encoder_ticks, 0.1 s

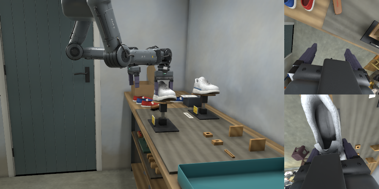R joints 13 -6 -44 81 10 -97 -57, 408 36 198, 0 -8 -100, 100 1 0, 70. L joints -26 -4 8 121 22 -90 -17, 282 312 200, 7 1 -100, 22 -98 0, 94. Torso joints 727. Base. Camera 65 -1234 463, 17 96 -21, 99 -17 2
2196,1977,1552,2965,2160,939,1405,70,1749,2007,2134,3421,2298,1023,1849,94,727,0,0,2048

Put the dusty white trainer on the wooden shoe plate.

2196,1976,1553,2955,2159,948,1406,65,1750,2007,2134,3421,2298,1023,1849,94,728,0,0,2048
